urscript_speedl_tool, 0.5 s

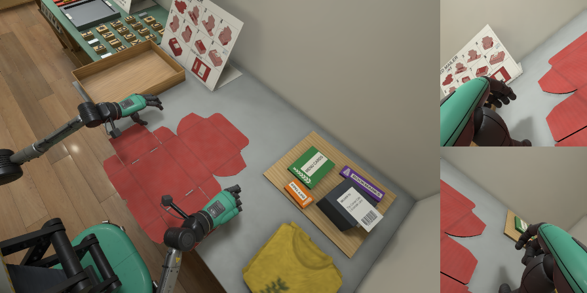R 58 688 224, 35 88 31, 67 -47 57, 38, tips 14 9 118, 15 81 115, 6 43 74, -10 41 66, -21 39 60. L -232 684 557, 35 89 30, -68 46 -57, 69, tips 15 -5 124, 21 -89 126, 4 -89 125, -12 -90 122, -28 -92 108. Base. Camera 734, 4 85 52, 100 -4 0

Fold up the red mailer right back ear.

speedl(in_tool([0.047, -0.004, -0.023, 0.28, 0.28, -0.94]), a=5) # right
rq_move(191) # right
set_thumb([0.002, 0.013, -0.010]) # right
set_index([0.000, -0.012, 0.001]) # right
set_middle([0.000, 0.000, 0.000]) # right
set_ring([0.000, 0.000, 0.000]) # right
set_little([0.000, 0.000, 0.000]) # right
speedl(in_tool([0.124, 0.044, -0.052, -0.34, 0.25, 0.96]), a=5) # left
rq_move(72) # left
set_thumb([0.000, 0.003, 0.002]) # left
set_index([0.000, 0.000, 0.000]) # left
set_middle([0.000, 0.000, 0.000]) # left
set_ring([0.000, 0.000, 0.000]) # left
set_little([0.000, 0.000, 0.000]) # left
set_base([0.000, 0.000, 0.000])
